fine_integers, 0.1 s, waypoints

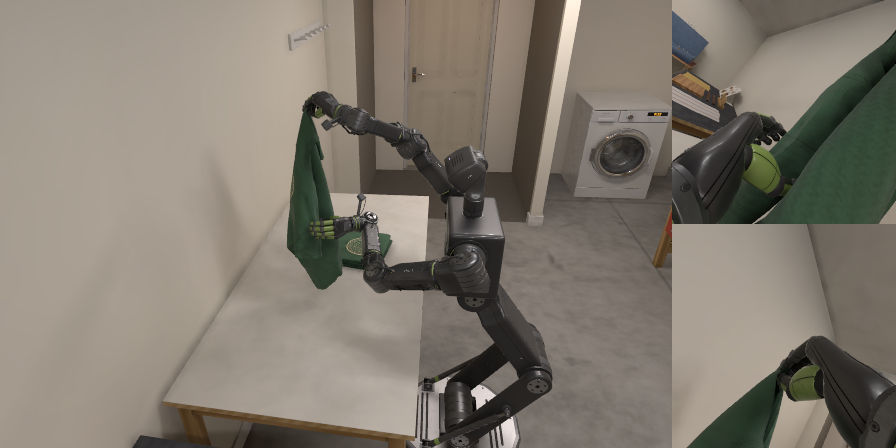R 580 -107 781, 71 -50 -51, 40 -31 86, 0, tips 18 49 121, 20 60 127, 4 49 123, -13 49 122, -27 51 109. L 579 -56 380, 100 7 0, 7 -95 -31, 70, tips 15 -4 124, 21 -89 125, 4 -89 125, -13 -90 122, -28 -91 108. Base. Camera 175 1375 1201, 19 -85 -49, -98 -19 -6
58030,-10679,78128,19223,9774,5801,0,1841,4927,12076,1961,6039,12680,410,4925,12295,-1251,4927,12194,-2707,5081,10901,57931,-5577,37982,-20329,2516,-20067,6989,1500,-435,12438,2126,-8909,12520,416,-8937,12543,-1275,-8992,12151,-2778,-9146,10844,0,0,0

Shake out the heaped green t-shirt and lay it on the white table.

58052,-10666,78077,19286,9778,5683,0,1929,7335,10648,1968,3467,11563,447,4558,12037,-1251,5079,12193,-2798,5173,10902,57924,-5586,37992,-20342,2544,-20094,6909,1511,-433,12435,2117,-8778,12516,421,-8866,12546,-1300,-8915,12149,-2742,-9096,10896,-3,-19,1
